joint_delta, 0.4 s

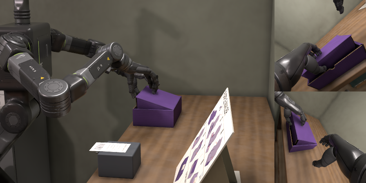R joints 59 45 -53 117 55 -63 23, 485 -92 1023, 20 16 -97, 74 62 26, 76, tips 15 2 124, 21 92 126, 4 92 125, -12 92 122, -28 94 107. L joints 66 53 -83 124 13 -57 71, 492 131 956, 40 -10 -91, -86 29 -41, 50, tips 15 -14 125, 21 -79 125, 4 -79 125, -12 -74 122, -27 -76 109. Torso joints 320. Base. Camera 575 -1742 1398, -7 97 -22, 100 6 -2

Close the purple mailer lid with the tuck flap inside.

R501499500499500500500499t500500500i500500500m500500500r500500500l500500500 L571482503457708458425503t500502500i500499500m500498500r500498500l500498500 B500500500
